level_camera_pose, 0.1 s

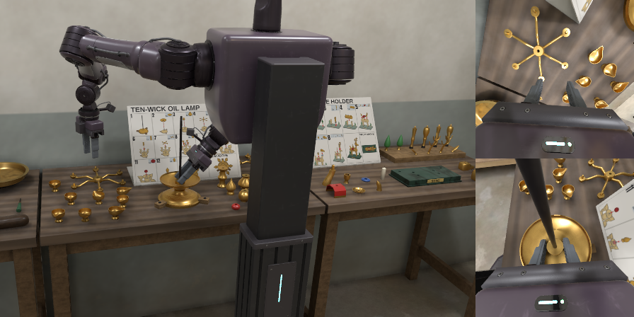R -160 675 1579, -63 74 -23, -34 0 94, 33. L -474 611 1616, 0 100 0, 69 0 -73, 48. Base. Camera 1536, 2 35 94, 100 -6 0
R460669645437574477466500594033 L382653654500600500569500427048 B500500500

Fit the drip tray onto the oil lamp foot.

R460671645436574477466500594021
